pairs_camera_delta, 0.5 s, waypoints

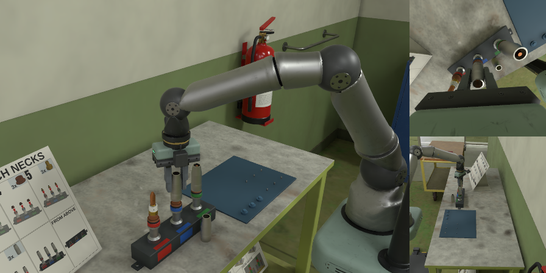R -74 126 1008, -3 91 42, 93 -13 34, 28. Base. Camera 1525, 2 -91 -42

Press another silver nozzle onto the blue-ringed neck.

position x=-1 y=+21 z=+9 rotation rx=+0.1 ry=+0.1 rz=-0.3 grip=-28 | base forward=+0 left=+0 turn_left=+0.0
